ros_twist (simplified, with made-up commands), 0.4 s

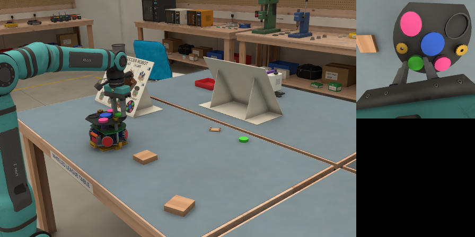R 556 240 140, 0 0 -100, -33 95 0, 38. Base. Camera -100 -1189 670, 52 78 -34, 82 -57 -4

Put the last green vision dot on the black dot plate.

twist: {linear: {x: 0.000, y: 0.000, z: 0.010}, angular: {x: 0.00, y: 0.00, z: 0.00}}
gripper: {position: 0.053}
cmd_vel: {linear: {x: 0.000, y: 0.000}, angular: {z: 0.000}}
